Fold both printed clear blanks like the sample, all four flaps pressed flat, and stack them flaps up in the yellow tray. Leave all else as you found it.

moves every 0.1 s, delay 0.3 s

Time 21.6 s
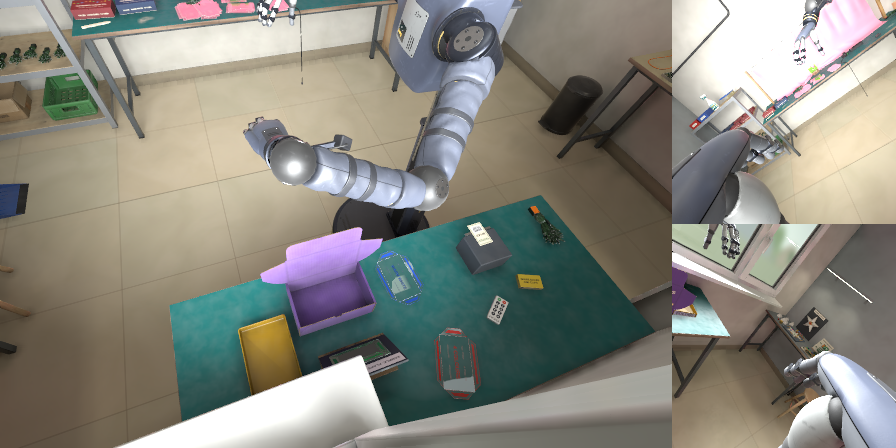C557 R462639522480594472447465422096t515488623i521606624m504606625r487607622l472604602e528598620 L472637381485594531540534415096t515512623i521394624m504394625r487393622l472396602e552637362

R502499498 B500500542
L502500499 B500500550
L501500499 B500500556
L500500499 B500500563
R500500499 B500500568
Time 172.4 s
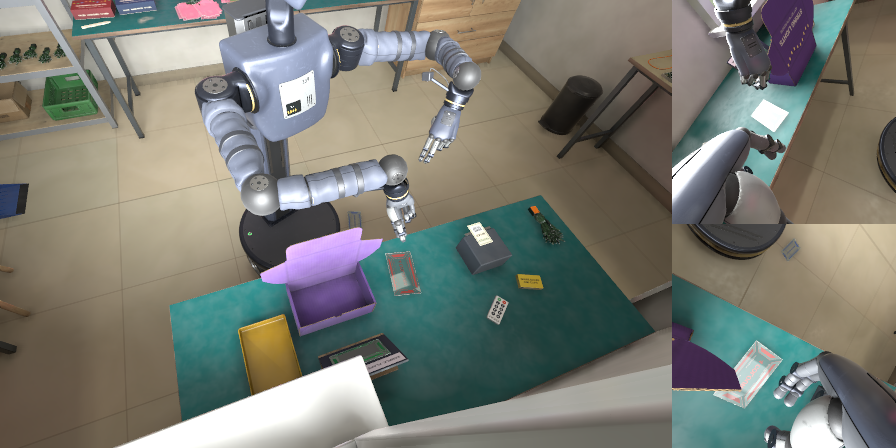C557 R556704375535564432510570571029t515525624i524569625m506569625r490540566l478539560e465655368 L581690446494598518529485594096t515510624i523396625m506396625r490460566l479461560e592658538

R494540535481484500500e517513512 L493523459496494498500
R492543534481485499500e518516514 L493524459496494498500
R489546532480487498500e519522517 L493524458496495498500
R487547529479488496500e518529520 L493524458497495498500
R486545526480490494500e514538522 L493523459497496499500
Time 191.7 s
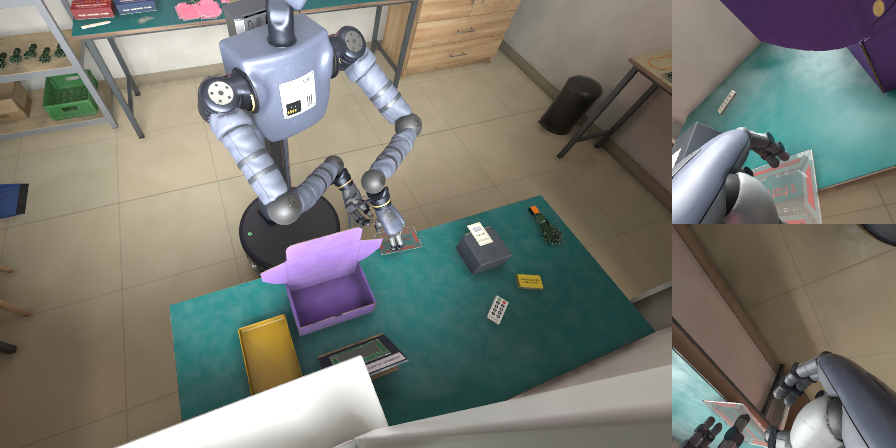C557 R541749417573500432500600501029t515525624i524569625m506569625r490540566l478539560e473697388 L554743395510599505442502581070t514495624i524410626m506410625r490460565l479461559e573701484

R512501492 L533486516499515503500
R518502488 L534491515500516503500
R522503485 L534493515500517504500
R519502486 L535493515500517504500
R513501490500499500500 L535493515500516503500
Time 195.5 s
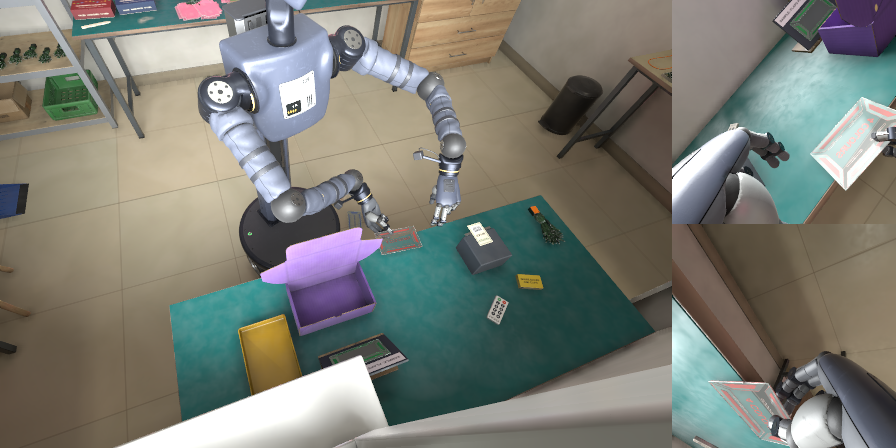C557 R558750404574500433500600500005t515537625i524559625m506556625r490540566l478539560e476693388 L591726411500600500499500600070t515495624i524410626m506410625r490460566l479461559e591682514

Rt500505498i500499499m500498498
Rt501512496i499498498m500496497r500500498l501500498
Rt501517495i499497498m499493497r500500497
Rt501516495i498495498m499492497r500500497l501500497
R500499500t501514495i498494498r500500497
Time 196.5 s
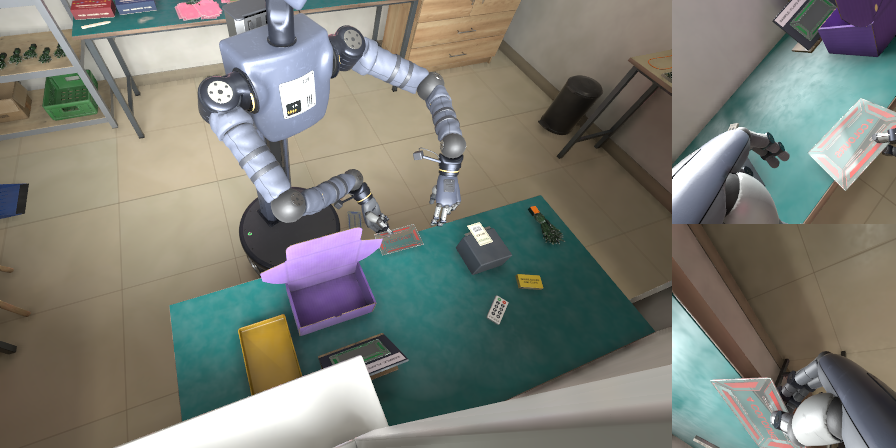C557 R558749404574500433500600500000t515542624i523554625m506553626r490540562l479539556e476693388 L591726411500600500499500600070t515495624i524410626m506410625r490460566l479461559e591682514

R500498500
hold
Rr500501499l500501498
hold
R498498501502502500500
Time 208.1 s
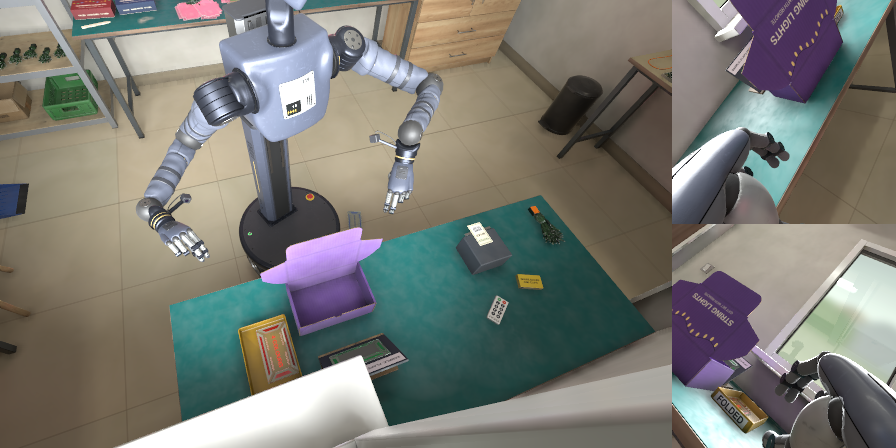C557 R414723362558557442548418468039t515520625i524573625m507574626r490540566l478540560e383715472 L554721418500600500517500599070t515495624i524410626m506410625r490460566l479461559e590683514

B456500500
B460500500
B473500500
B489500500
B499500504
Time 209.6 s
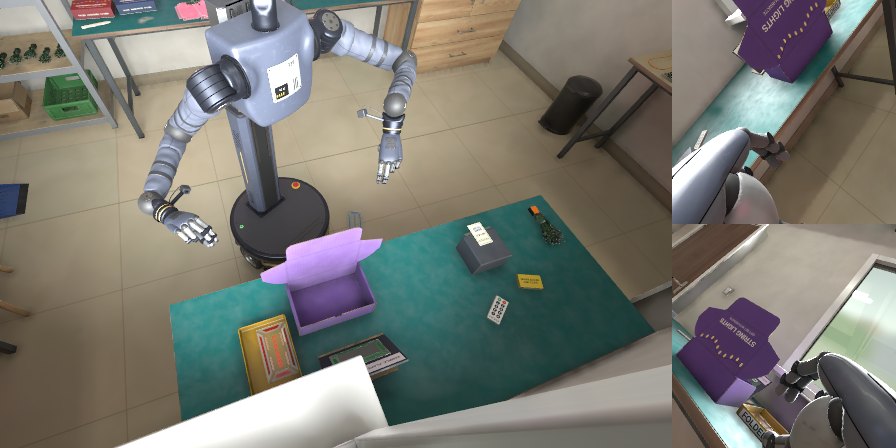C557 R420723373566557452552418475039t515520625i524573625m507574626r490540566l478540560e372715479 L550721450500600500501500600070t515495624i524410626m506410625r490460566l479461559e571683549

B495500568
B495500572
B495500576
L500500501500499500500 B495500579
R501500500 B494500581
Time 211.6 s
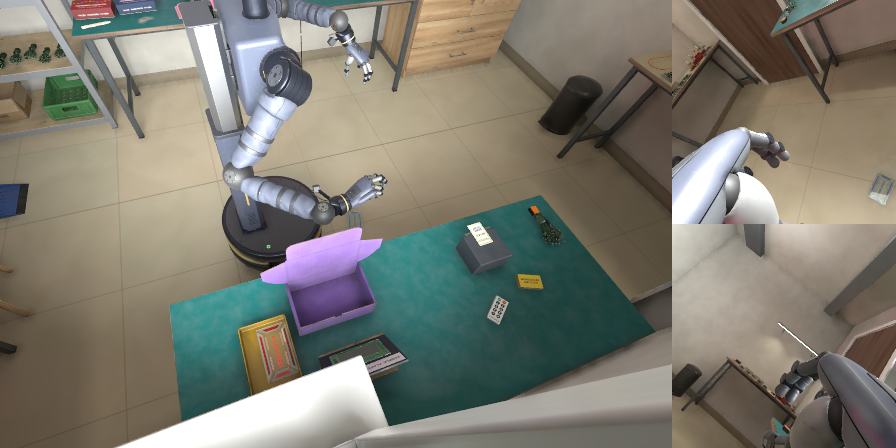C557 R547723433571557541544418538039t515520625i524573625m507574626r490540566l478540560e430715432 L529721583500600500409500541070t515495624i524410626m506410625r490460566l479461559e449683642

B496500551
B496500546
L500499499 B497500540
B498500534
R500500499 L501500500 B498500527
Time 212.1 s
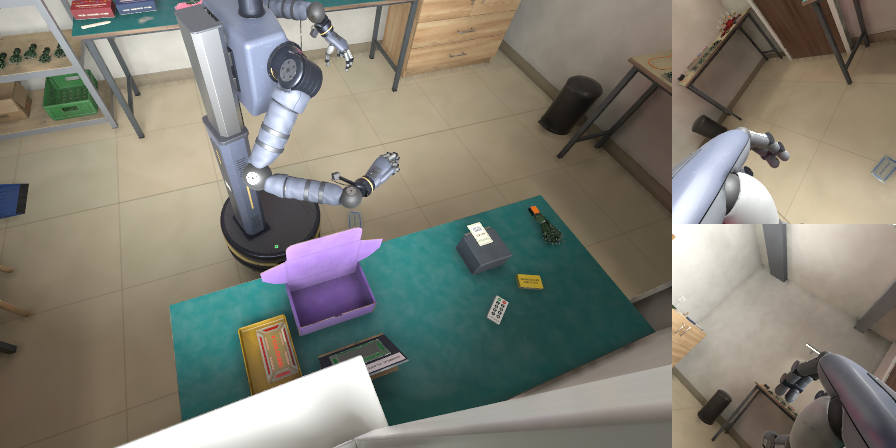C557 R559723458561557555535418546039t515520625i524573625m507574626r490540566l478540560e446715432 L509721601500600500402500521070t515495624i524410626m506410625r490460566l479461559e417683641

L501500500500501500500 B498500521
B499500514
R499500499 L501500499 B499500507
hold
hold
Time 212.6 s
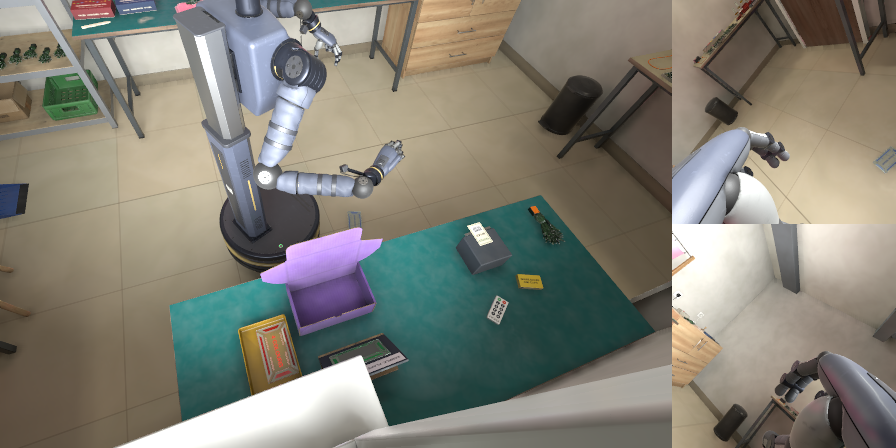C557 R563723471554557562529418550039t515520625i524573625m507574626r490540566l478540560e454715433 L498721608500600500401500511070t515495624i524410626m506410625r490460566l479461559e400683638

hold
R500500501 B500500500
R500501505501499501500
R501503513502496503500
R502506523503493506500e512506502
R501508533503491508500e515509505
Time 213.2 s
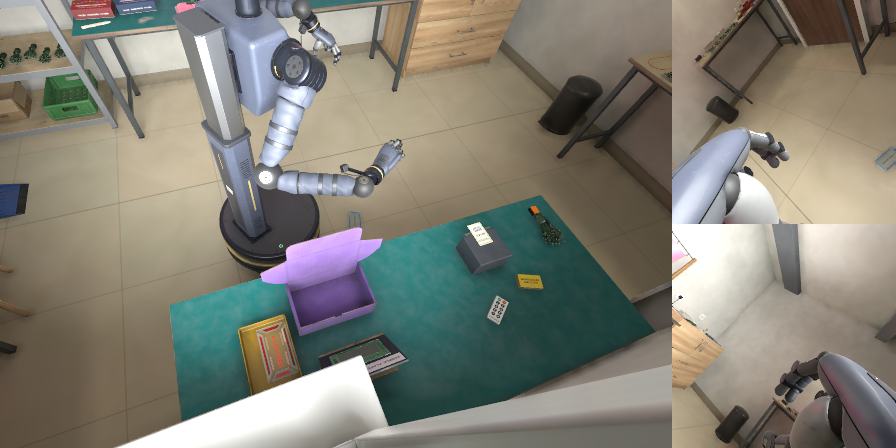C557 R563723472554557562529418550039t515520625i524573625m507574626r490540566l478540560e455715433 L497721608500600500400500510070t515495624i524410626m506410625r490460566l479461559e399683637

R500508542504489510500e519511505
R498509549504486513500e524511505
R496509555503484515500e529512506
R493508561501483516500e532511508
R490507564499482517500e536511509
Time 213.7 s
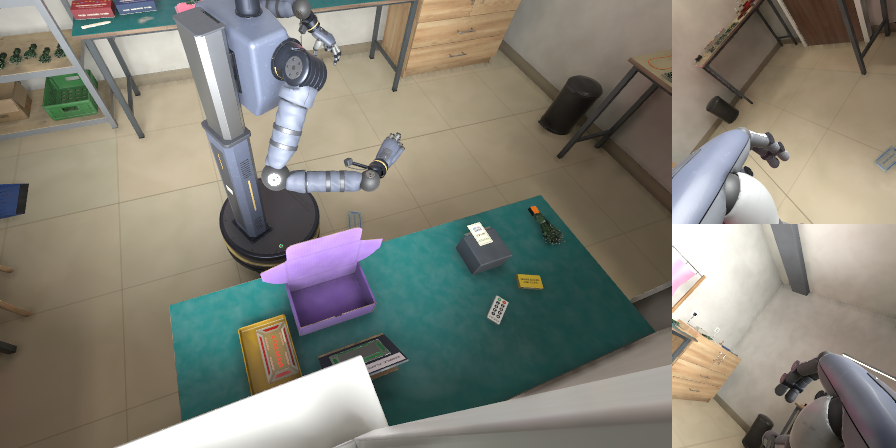C557 R563727487538559572532419549039t515520625i524573625m507574626r490540566l478540560e461719435 L497721608500600500400500510070t515495624i524410626m506410625r490460566l479461559e399683637

R486507565497481518500e540509510
R482507563493481518500e542508512
R479507560489482517500e544505513
R478508556485483516500e547502513
R478510550482486515500e548498514
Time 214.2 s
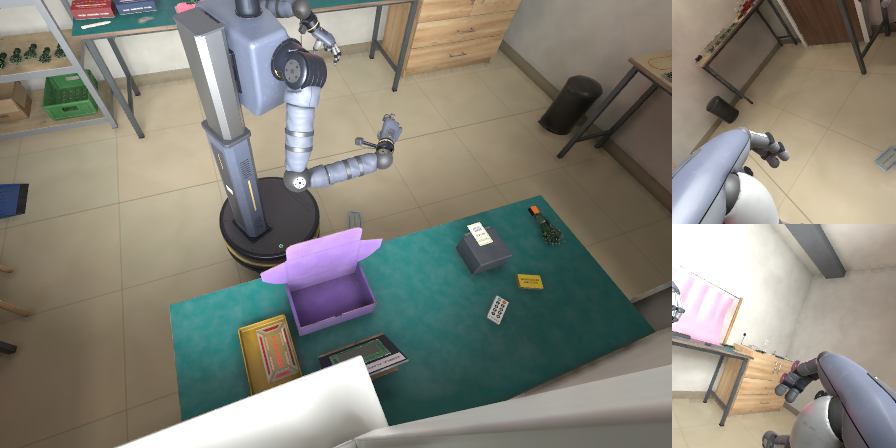C557 R557731520494563577538430560039t515520625i524573625m507574626r490540566l478540560e480725440 L497721608500600500400500510070t515495624i524410626m506410625r490460566l479461559e399683637

R480512542478489513500e547495514
R482515534476493510500e547491513
R487517526474497507500e545488512
R493518519473501504500e543485511
R500519512474505500500e541482510
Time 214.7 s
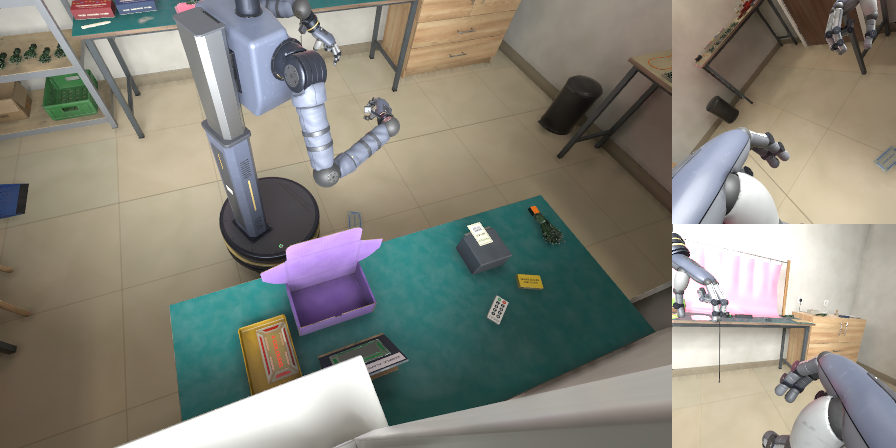C557 R544737547455574549533463587039t515520625i524573625m507574626r490540566l478540560e505725447 L497721608500600500400500510070t515495624i524410626m506410625r490460566l479461559e399683637

R506520505475508497500e538480508
R512519499477511495500e535478506
R518516495479514493500e531477505
R522514491482515491500e527477504
R525512489485516490500e524478502
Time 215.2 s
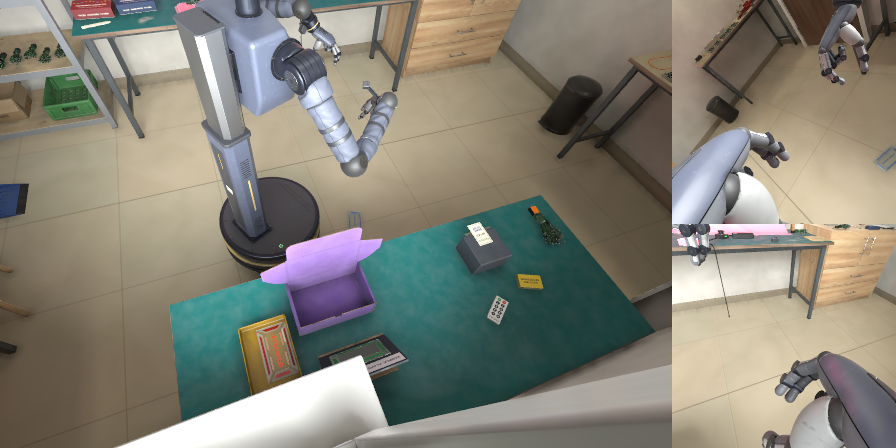C557 R541748555451586512538509592039t515520625i524573625m507574626r490540566l478540560e527717453 L497721608500600500400500510070t515495624i524410626m506410625r490460566l479461559e399683637

R527510488487516489500e521479501
R527507487490515489500e518480501
R526504487492513490500e514482499
R523502488494511491500e511485499
R519501490496509492500e509487499
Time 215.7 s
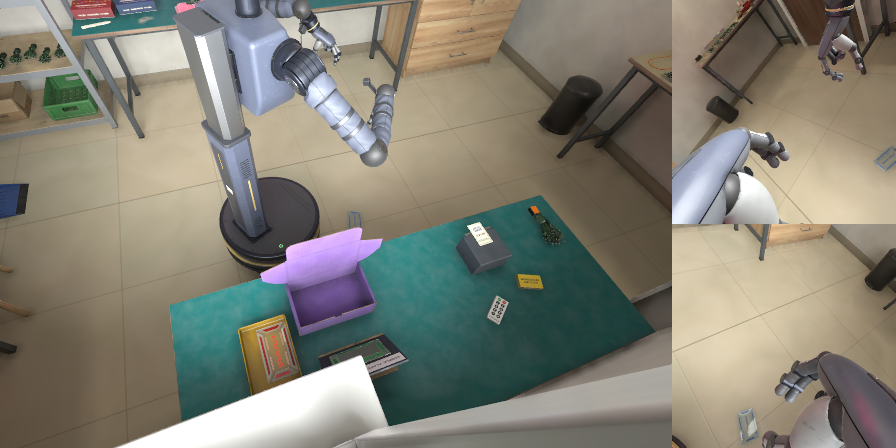C557 R554756549467594494564528571039t515520625i524573625m507574626r490540566l478540560e542705455 L497721608500600500400500510070t515495624i524410626m506410625r490460566l479461559e399683637

R515500491497507493500e506490498
R510500494498505495500e504494499
R505500497e502497499
R502500499500501499500e501499500
hold
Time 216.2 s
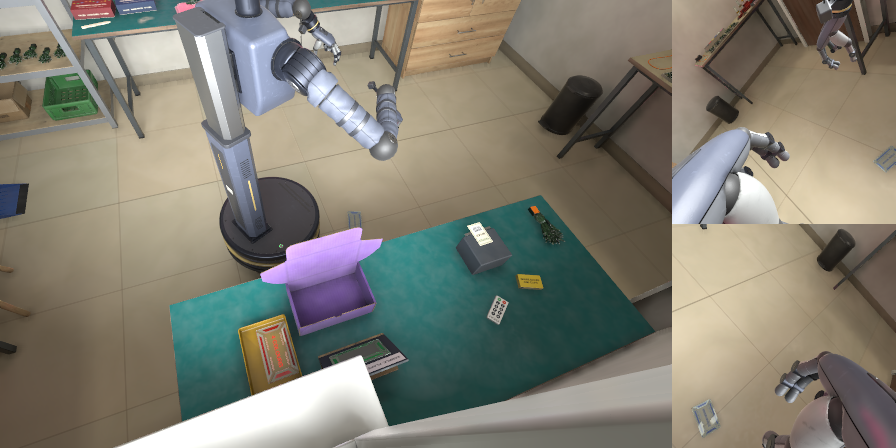C557 R566757543480597489581522554039t515520625i524573625m507574626r490540566l478540560e547697454 L497721608500600500400500510070t515495624i524410626m506410625r490460566l479461559e399683637

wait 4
R499500500
hold
hold
hold
Lt507497501i500496499m500499500
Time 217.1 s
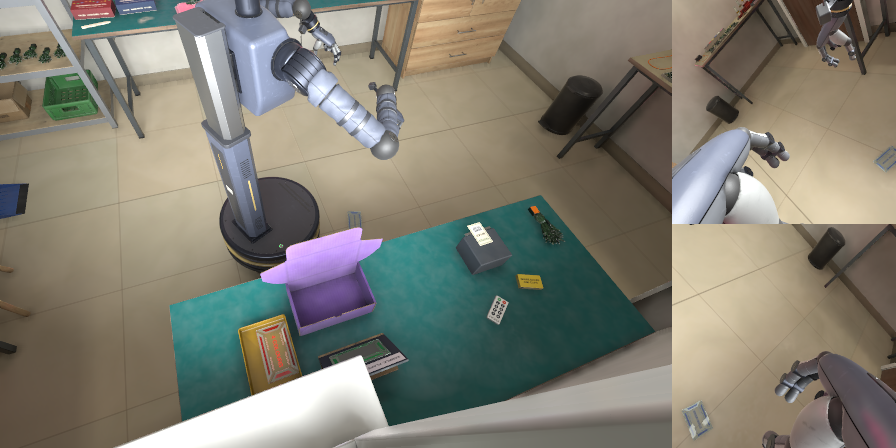C557 R567757542483598489583521552039t515520625i524573625m507574626r490540566l478540560e548696454 L497721608500600500400500510070t515495624i524410626m506410625r490460566l479461559e399683637

Lt535478499i501481496m500490500r500501508l500500502
Lt554452485i502463486m499471499r498488538l499499517
Lt547431466i502460480m498450487r493443553l491476541
Lt511425454i501471481m498451478r493401524l480432533
Lt488446464m499473484r495411492l481420506
Lt482473482i500493493m499490491r499461485l487449489
Lt489492496i499500500r500491493
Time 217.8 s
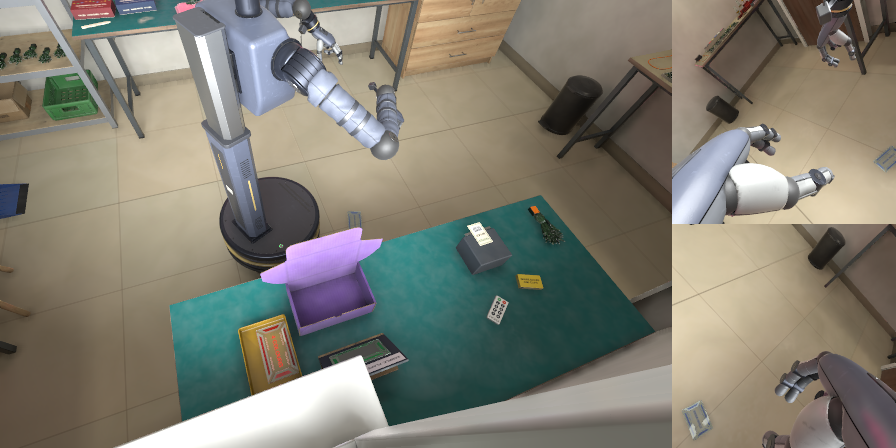C557 R567757542483598489583521552039t515520625i524573625m507574626r490540566l478540560e548696454 L497721608500600500400500510060t570451611i526375613m506379623r488446607l478459581e399683637

Lt496507506i493523517m499524515r501511508l498499498
Lt494522512i490557528m499571517r502550515l503520511
Lt484535511i494581519m501598483r506588491l513562505
Lt472543501i498565506m503574454r506580459l519573478
Lt473536496i500533497m502532458r502542449l514551458
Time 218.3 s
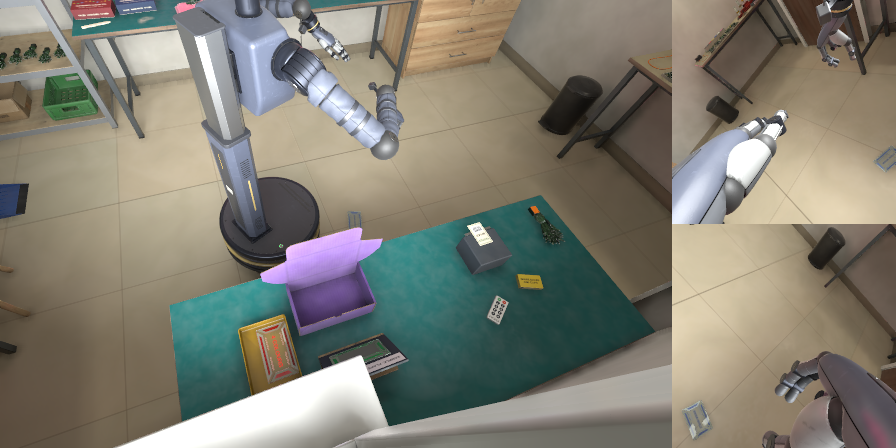C557 R567757542483598489583521552039t515520625i524573625m507574626r490540566l478540560e548696454 L497721608500600500400500510024t557400577i524366607m504356610r483364606l458384591e399683637

Lt482521494i500509498r501510472l509516465
Lt491508497i500502499m500502493
Lt496504498i500504499m500500495r500500496l501500495
L501501499t497503498i500504499l500499498
L505503496499501499500i501504499m500500499
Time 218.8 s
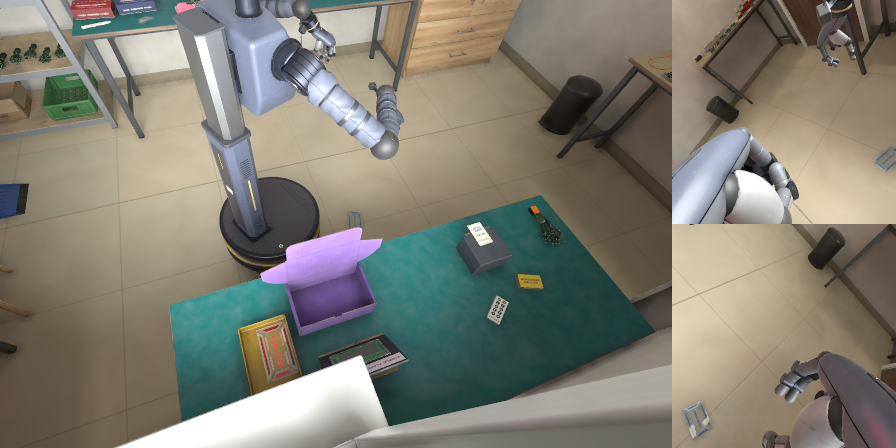C557 R567757542483598489583521552039t515520625i524573625m507574626r490540566l478540560e548696454 L497721608500600500400500510000t526451583i517447626m506456579r490460570l477462564e399683637

L512508491497502497500i500502500e507503499
L519513485495504495500t500501500e512505498
L526517479493505494500e517506498
L531522474491506493500e522509496
L534525469491507491500e525510495
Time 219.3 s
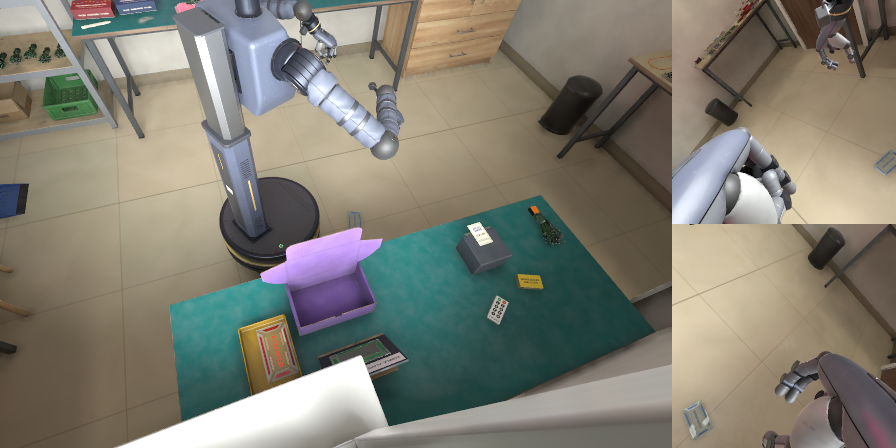C557 R567757542483598489583521552039t515520625i524573625m507574626r490540566l478540560e548696454 L500722606502600498401502511000t521455580i517452625m506456574r490460567l478461559e400684637

L535528465491507489500e527511493
L535530462491507488500e529511491
R500499500 L533531460491507487500e531511489
L531531459492506487500e532510487
L527530460494506486500e532510485
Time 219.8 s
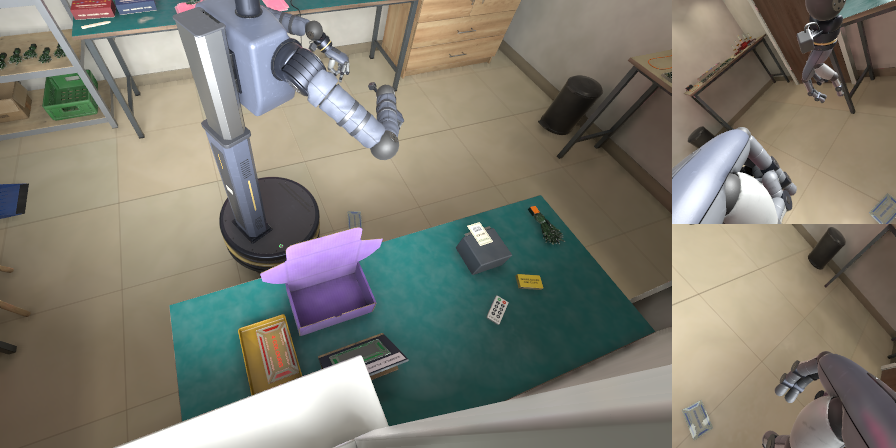C557 R567757542482598489583521552039t515520625i524573625m507574626r490540566l478540560e548696454 L517735591514597482404518521000t521456580i517454624m506457574r490460567l478461559e413689634

L522527462495507486500e530509484
L517525466496507486500
L514521470497506487500e526507484
L511516475498505488500e520508485
L507513478499505489500e518506486
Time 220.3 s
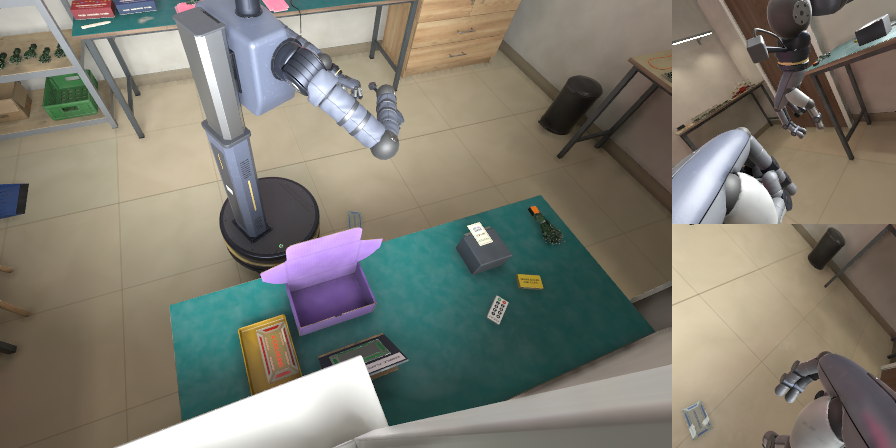C557 R567757542483598489583521552039t515520625i524573625m507574626r490540566l478540560e548696454 L533750569533588467415543529000t521456580i517454624m506457574r490460567l478461559e430693627

L506509484500504490500e516503489
L504506488500503493500e512502491
L502503492500502496500e507501494
L500501496500501498500e503500497
hold
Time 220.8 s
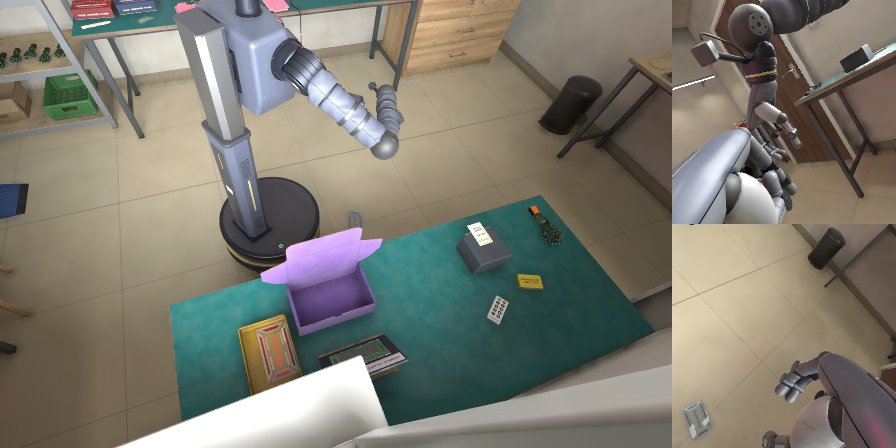C557 R567757542483598489583521552039t515520625i524573625m507574626r490540566l478540560e548696454 L539758555547578460429561535000t521456580i517454624m506457574r490460567l478461559e442696620

hold
hold
R500501500 L500501500
R500503500e500504500 L500503500e500504500
R500506500e500508500 L500506500e500507500
R500509500e500511500 L500510500e500510501
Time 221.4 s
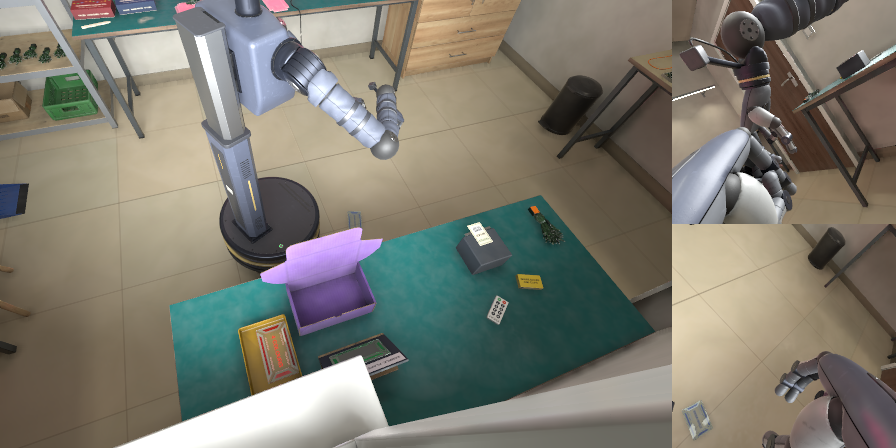C557 R567757542482598489583521552039t515520625i524573625m507574626r490540566l478540560e548696454 L540759553550576459432564537000t521456580i517454624m506457574r490460567l478461559e444696618

R500513501e501513500 L500513501e500513500
R500516500e501516500 L500516500e500517500
R500519500e500519500 L500519500e500520500
R500522500e500521500 L500522500e500521499
R500525500e499522501 L500524500e501522498
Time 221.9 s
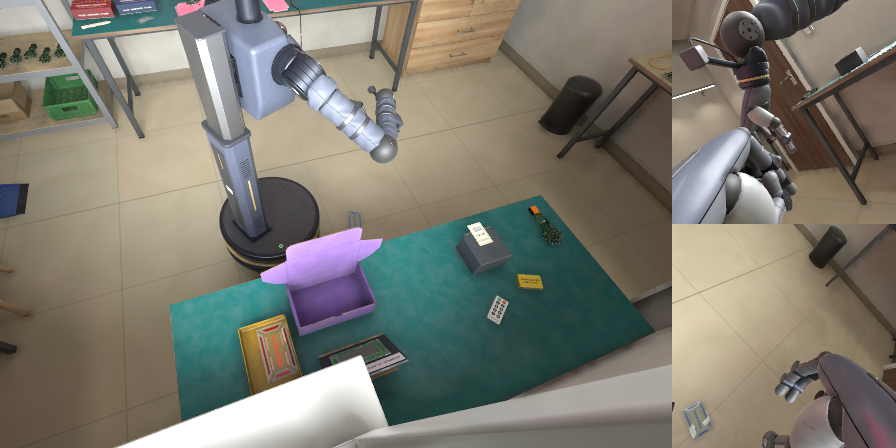C557 R567763542482598489583521552039t515520625i524573625m507574626r490540566l478540560e548700454 L540764553550577459432564537000t521456580i517454624m506457574r490460567l478461559e444700618

R499524500e499522500 L500524500e501522498
R499522500e499522500 L500523500e501521499
R500520500e500521500 L500521500e500521500
R500520500e500520500 L500519500e500521501
R500520500e500520500 L500519500e499520501
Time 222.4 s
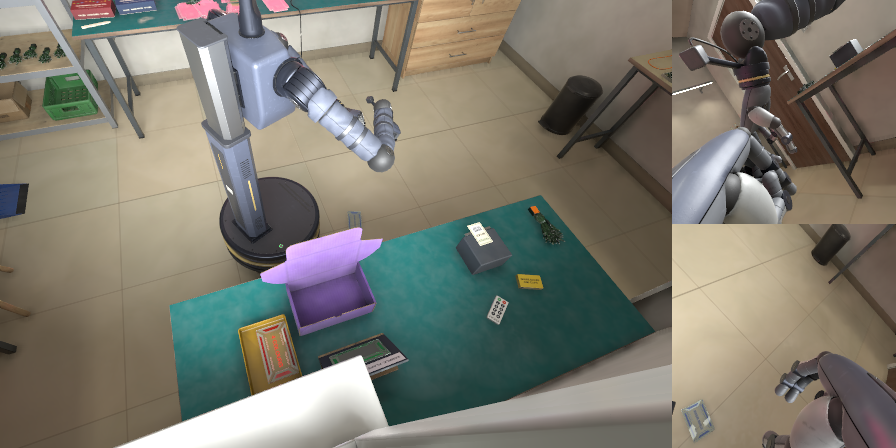C557 R567775542482598489583521552039t515520625i524573625m507574626r490540566l478540560e548712454 L540777553550577459432564537000t521456580i517454624m506457574r490460567l478461559e444712618

R500520500e500520500 L500520501e500520500
R500520500e500520500 L499520500e500520500
R500521500e500520500 L499521500e500520500
R500520500e500520500 L500520500e500520500
R500519500e500520500 L500519500e500520500
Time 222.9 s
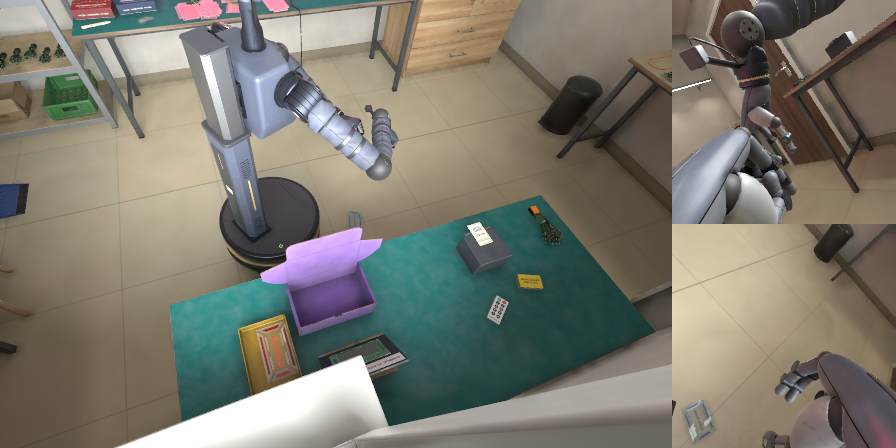C557 R567786542482598489583521552039t515520625i524573625m507574626r490540566l478540560e548723454 L540788553550577459432564537000t521456580i517454624m506457574r490460567l478461559e444723618

R500518500e500520500 L500518500e500520500
R500519500e500520500 L500519500e500520500
R500519500e500520500 L500519500e500520500
R500520500e500520500 L500520500e500520500
R499520500e500520500 L500520500e500520500
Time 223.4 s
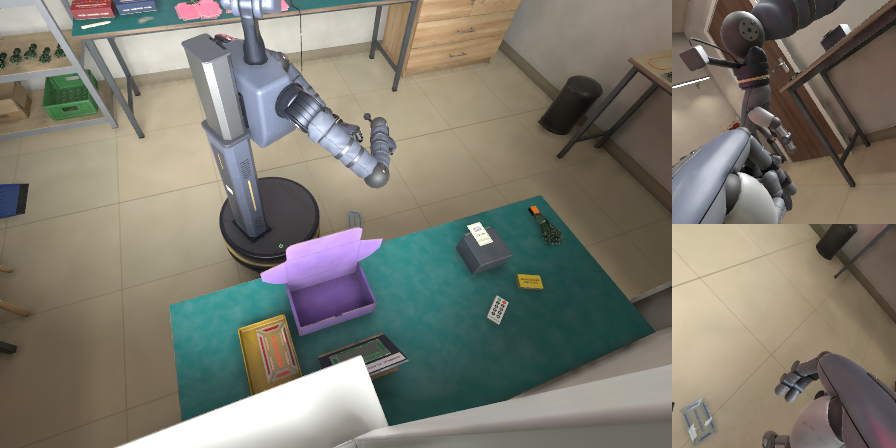C557 R567797542483598489583521552039t515520625i524573625m507574626r490540566l478540560e548734454 L540799553550577459432564537000t521456580i517454624m506457574r490460567l478461559e444734618

R499521500e500520500 L500521500e501521499
R500519500e500519500 L500519500e500520500
R500518500e500519500 L500519500e500519500
R500519500e500519500 L500519500e500519500
R500520499e500520500 L500520500e500519500
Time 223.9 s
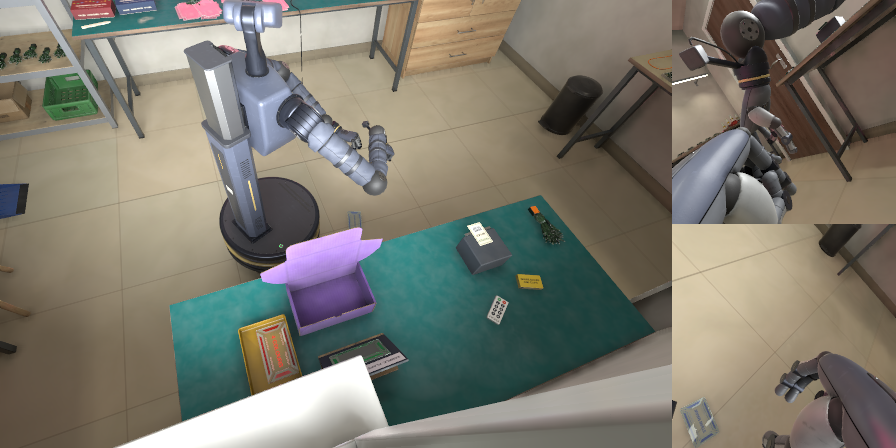C557 R567808542482598489583521552039t515520625i524573625m507574626r490540566l478540560e547744454 L540810553550577459432564537000t521456580i517454624m506457574r490460567l478461559e444744617

R500519500e500520500 L500519500e500520501
R500520500e500521500 L500520500e500521500
R500520500e500520500 L500520500e500521500
R500521500e500520500 L499521500e500521500
R500520500e500520500 L500520500e500520500
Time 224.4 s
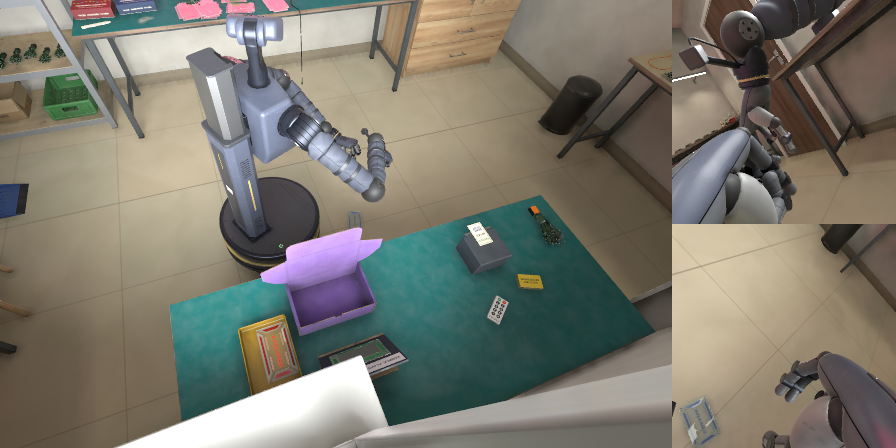C557 R567818542483598489583521552039t515520625i524573625m507574626r490540566l478540560e548755454 L540820553550577459432564537000t521456580i517454624m506457574r490460567l478461559e444755617

R500520500e500520500 L500520500e500520500
R500519500e500520500 L500519500e500520500
R500519500e500520500 L500519500e500520501
R500521500e500521500 L500521501e500521500
R500522500e500521500 L500522500e500521500
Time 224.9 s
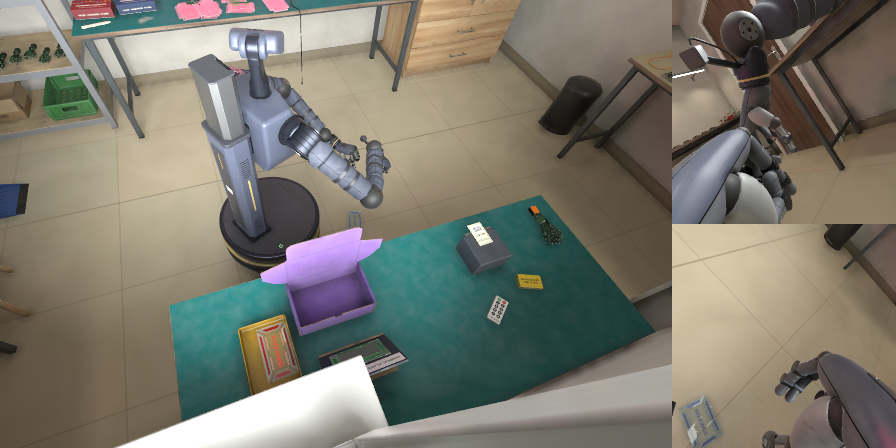C557 R567829542482598489583521552039t515520625i524573625m507574626r490540566l478540560e548766454 L540831553550577459432564537000t521456580i517454624m506457574r490460567l478461559e444766617

R500521500e500521500 L500521500e500521500
R500519500e500521500 L500519500e500521500
R500519500e500520500 L500519500e500520500
R499521500e500520500 L499521500e500520500
R500521500e500520500 L499521500e500521500
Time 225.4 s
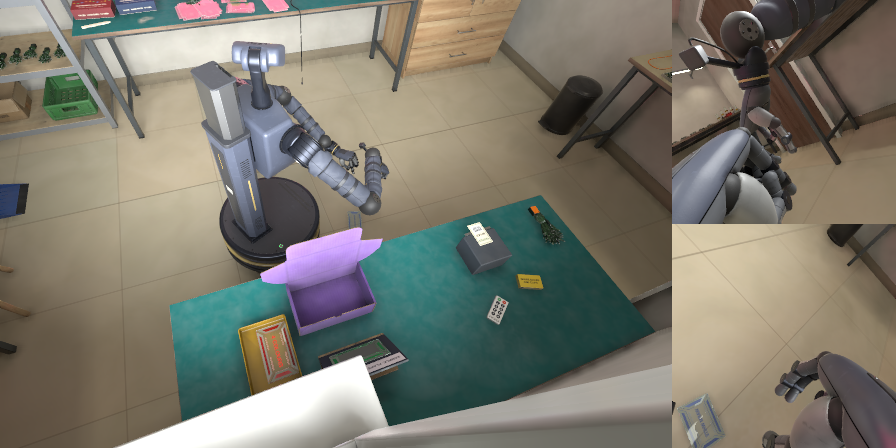C557 R567840542482598489583521552039t515520625i524573625m507574626r490540566l478540560e548777454 L540843553550577459432564537000t521456580i517454624m506457574r490460567l478461559e444777617

R500519500e500520500 L500519500e500520501
R500516500e501519499 L500516500e499519502
R500513500e501517499 L500513500e499517502
R500509500e501512500 L500509500e499512501
R500505500e500506500 L500506500e500507500
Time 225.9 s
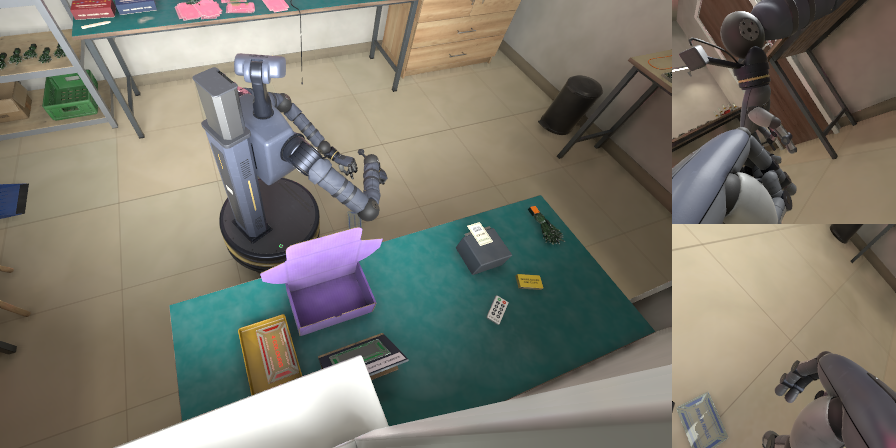C557 R567851542482598489583521552039t515520625i524573625m507574626r490540566l478540560e548788454 L540853553550577459432564537000t521456580i517454624m506457574r490460567l478461559e444788618

hold
hold
R500501500
hold
hold
hold
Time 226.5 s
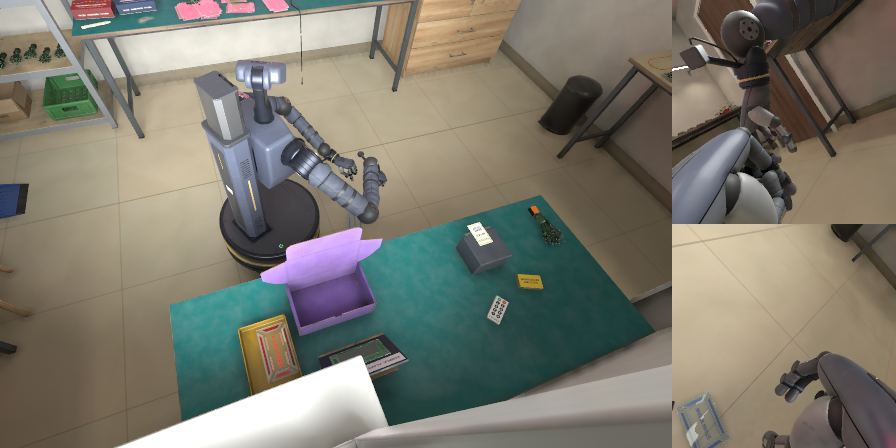C557 R567854542483598489583521552039t515520625i524573625m507574626r490540566l478540560e548793454 L540857553550577459432564537000t521456580i517454624m506457574r490460567l478461559e444794618

R500503500 L500502500
R500506500e500507500 L500506500e500506500
R499511500e501512500 L500511500e500512500
R499515500e501516500 L500516500e500517501
R500519500e500519500 L500519500e500519500
R500523500e499522500 L500523500e501521499
R500527500e499523501 L500526500e502523497
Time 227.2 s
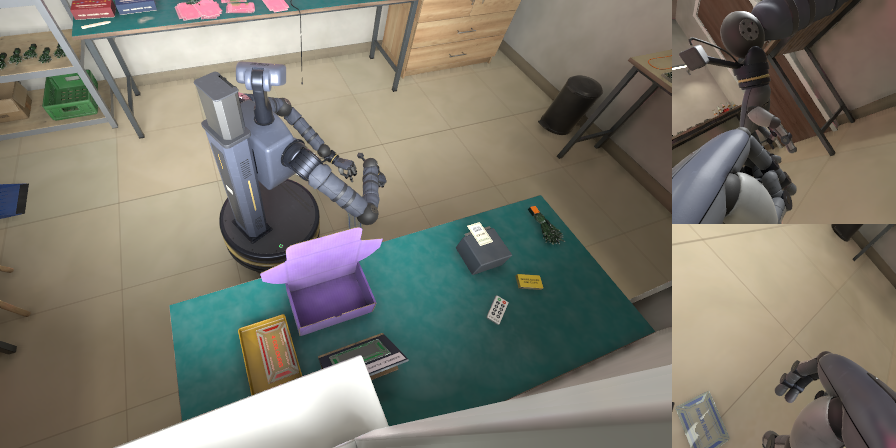C557 R567857542482598489583521552039t515520625i524573625m507574626r490540566l478540560e548796454 L540859553550577459432564537000t521456580i517454624m506457574r490460567l478461559e444796618

R500524500e500522501 L500524500e501522498
R500522500e500521500 L500522500e500522499
R500520500e500521500 L500521500e500521500
R500521500e500521500 L500521500e500521500
R500520500e500521500 L500519500e500521500
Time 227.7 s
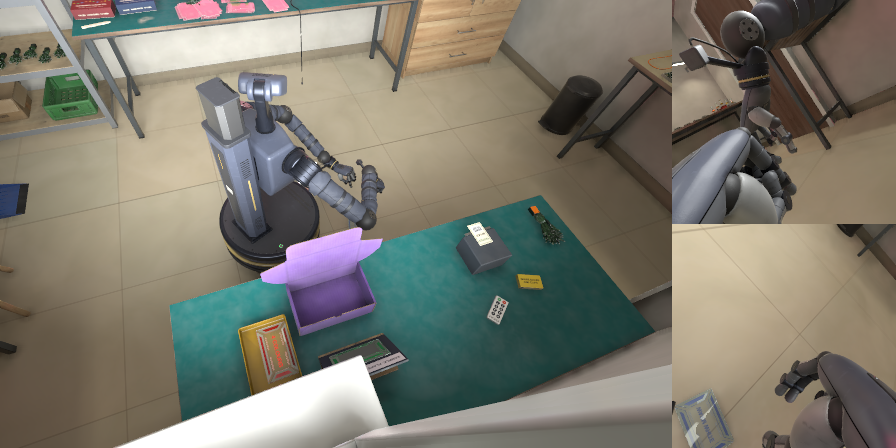C557 R567870542482598489583521552039t515520625i524573625m507574626r490540566l478540560e548807454 L540872553550577459432564537000t521456580i517454624m506457574r490460567l478461559e444807618

R500520500e500521500 L500520500e500521500
R500521500e500521500 L500522500e500521500
R500521500e500521500 L500521500e500521500
R500520500e500520500 L500519500e499521501
R500520500e500521500 L500520500e500521500
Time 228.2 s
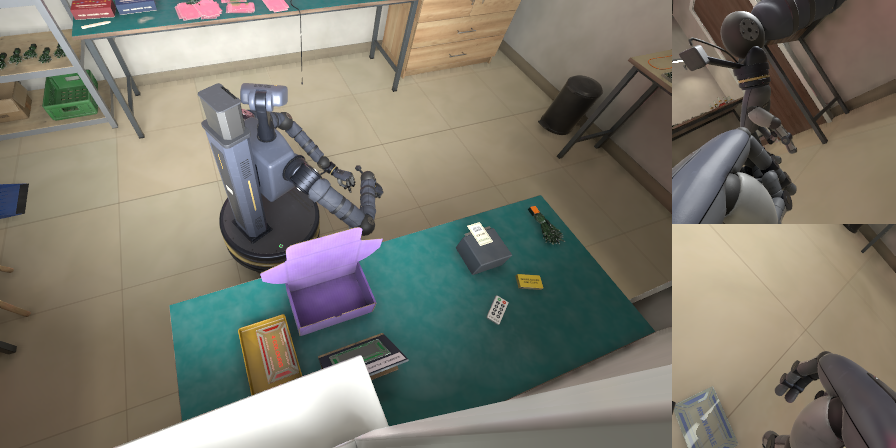C557 R567881542483598489583521552039t515520625i524573625m507574626r490540566l478540560e548819454 L540883553550577459432564537000t521456580i517454624m506457574r490460567l478461559e444819618

R500520500e500521500 L500521500e500521500
R500521500e500521500 L500521500e500521500
R500522500e500521500 L500521500e500521500
R500522500e500521500 L500522500e500521500
R500521500e500521500 L500521500e500521500
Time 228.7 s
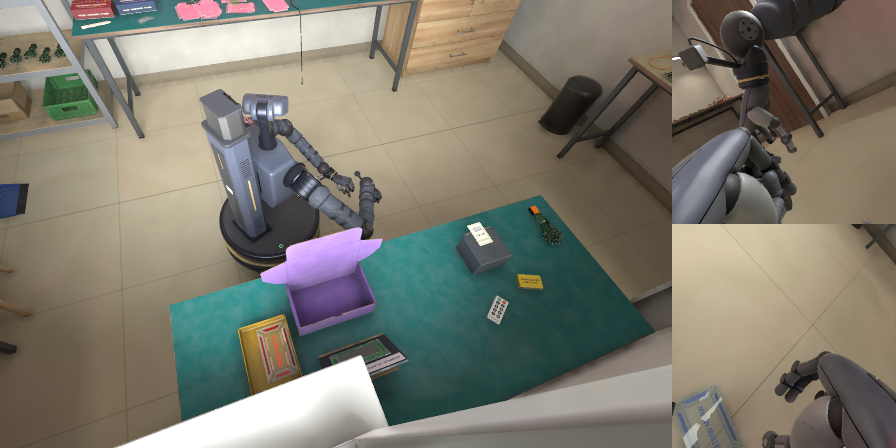C557 R567892542482598489583521552039t515520625i524573625m507574626r490540566l478540560e548830454 L540894553550577459432564537000t521456580i517454624m506457574r490460567l478461559e444830618

R500520500e500521500 L500520500e500521500
R500519500e500521500 L500519501e499520501
R500520500e500521500 L500520500e500521500
R500521500e500521500 L500521500e500521500
R500521500e500521500 L500521500e500521500
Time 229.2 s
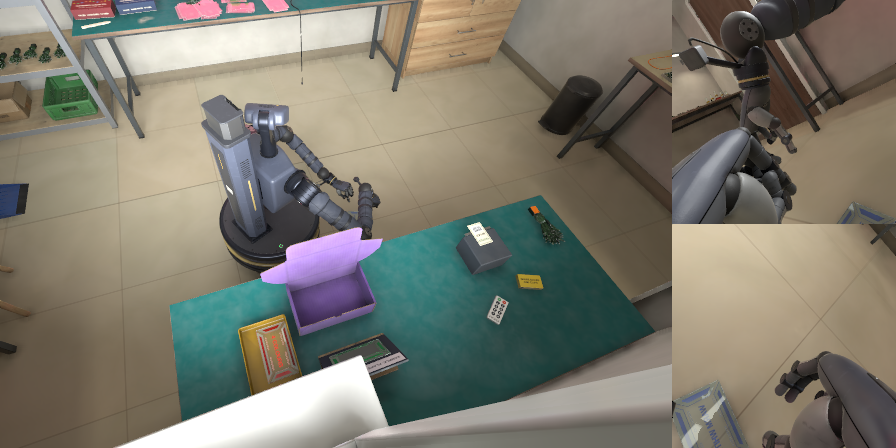C557 R567904542483598489583521552039t515520625i524573625m507574626r490540566l478540560e548842454 L540906553550577459432564537000t521456580i517454624m506457574r490460567l478461559e444842617

R500521500e500521500 L500521500e500521500
R500519500e500520500 L500519500e500520501
R500516500e501519499 L500516500e499519502
R500511500e501514499 L500511500e498515503
R500506500e501508500 L500506500e499509501
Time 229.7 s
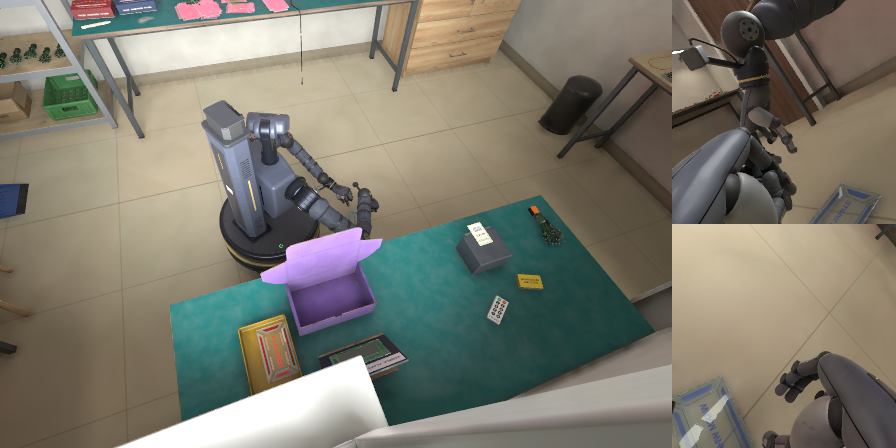C557 R567915542482598489583521552039t515520625i524573625m507574626r490540566l478540560e548853454 L540917553550577459432564537000t521456580i517454624m506457574r490460567l478461559e444853618

L500502500e500503500
Le499500500
hold
hold
R498508500499500502500 L501507497
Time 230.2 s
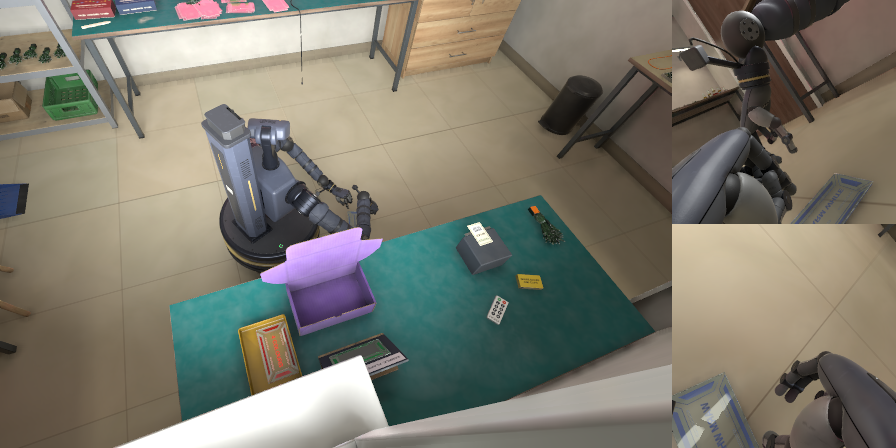C557 R567920542482598489583521552039t515520625i524573625m507574626r490540566l478540560e548859454 L540922553550577459432564537000t521456580i517454624m506457574r490460567l478461559e444859618

R497515501498500504500 L503514494
R495523501496500506500 L504522490499500500500
R495528501496500506500 L505527489
R495531501496499506500 L505530490
R496530500497499505500 L504529493500499500500
R498522500 L502521496
